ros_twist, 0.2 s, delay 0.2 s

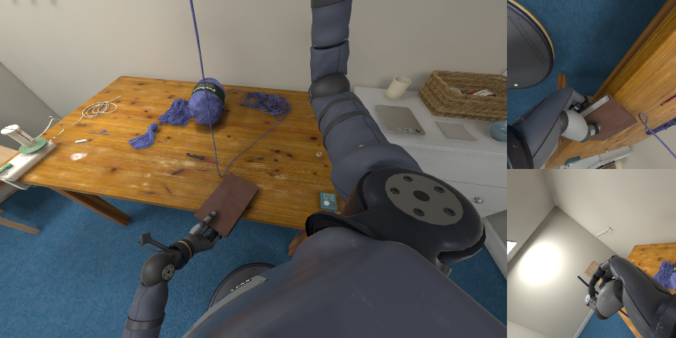R 540 -215 676, 9 100 2, 100 -9 0, 0, tips 17 40 107, 19 52 108, 7 44 66, -10 42 58, -22 41 53. L 370 -62 11, 38 -92 0, 0 0 100, 15, tips 15 -32 125, 21 -62 126, 4 -62 125, -12 -62 122, -28 -60 109. Head -35 53. Camera 111 -43 583, 49 -35 -80, -58 -81 0

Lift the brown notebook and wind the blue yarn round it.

right_twist: {linear: {x: -0.002, y: -0.071, z: -0.216}, angular: {x: 0.00, y: 0.00, z: 0.00}}
right_gripper: {position: 0.000}
right_thumb: {thumb_x: -0.004, thumb_y: -0.005, thumb_z: 0.005}
right_index: {index_x: -0.003, index_y: 0.005, index_z: 0.000}
right_middle: {middle_x: 0.000, middle_y: 0.000, middle_z: 0.000}
right_ring: {ring_x: 0.000, ring_y: 0.000, ring_z: 0.000}
right_little: {little_x: 0.000, little_y: 0.000, little_z: 0.000}
left_twist: {linear: {x: 0.005, y: -0.017, z: 0.181}, angular: {x: -0.18, y: -0.05, z: -0.05}}
left_gripper: {position: 0.000}
left_thumb: {thumb_x: 0.015, thumb_y: -0.090, thumb_z: -0.068}
left_index: {index_x: 0.000, index_y: 0.056, index_z: -0.029}
left_middle: {middle_x: 0.005, middle_y: 0.034, middle_z: -0.014}
left_ring: {ring_x: 0.000, ring_y: 0.010, ring_z: -0.005}
left_little: {little_x: 0.004, little_y: 0.006, little_z: -0.003}
head: {pan: 0.00, tilt: 0.00}
